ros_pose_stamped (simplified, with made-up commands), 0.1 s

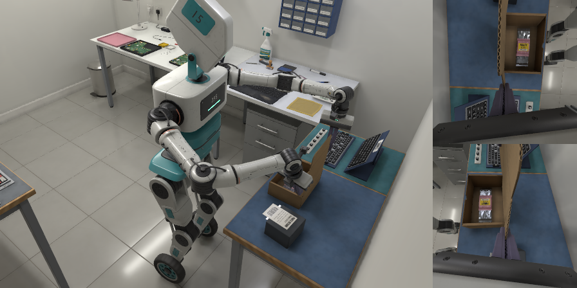R 579 -58 960, 14 43 -89, 95 -30 0, 2. L 615 234 1004, 1 -7 -100, -100 -6 0, 2. Base. Camera 729 -1039 1900, -38 70 -61, 87 49 2
right_pose: {position: {x: 0.5788, y: -0.0583, z: 0.9604}, orientation: {x: -0.784, y: -0.576, z: -0.189, w: 0.137}}
right_gripper: {position: 0.0022}
left_pose: {position: {x: 0.6151, y: 0.2343, z: 1.0036}, orientation: {x: 0.729, y: -0.684, z: 0.027, w: 0.022}}
left_gripper: {position: 0.0019}
base: {forward: 0.0000, left: 0.0000, turn_left: 0.000}

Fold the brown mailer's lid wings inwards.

right_pose: {position: {x: 0.5712, y: -0.0550, z: 0.9606}, orientation: {x: -0.829, y: -0.510, z: -0.196, w: 0.124}}
right_gripper: {position: 0.0002}
left_pose: {position: {x: 0.6081, y: 0.2326, z: 1.0036}, orientation: {x: 0.781, y: -0.623, z: 0.029, w: 0.020}}
left_gripper: {position: 0.0002}
base: {forward: 0.0002, left: 0.0000, turn_left: 0.000}
